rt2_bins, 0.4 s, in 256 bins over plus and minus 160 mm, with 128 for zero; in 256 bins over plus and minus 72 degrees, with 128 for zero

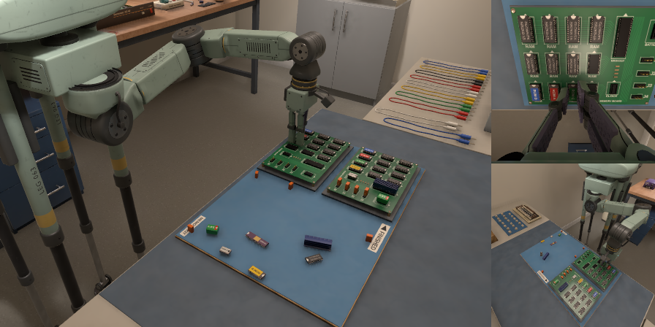R 620 312 50, 0 0 -100, -16 -99 0, 15. Base. Camera 877 -584 585, -35 75 -56, 90 43 1

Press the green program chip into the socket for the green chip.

0 128 128 129 128 128 128 192 128 128 128
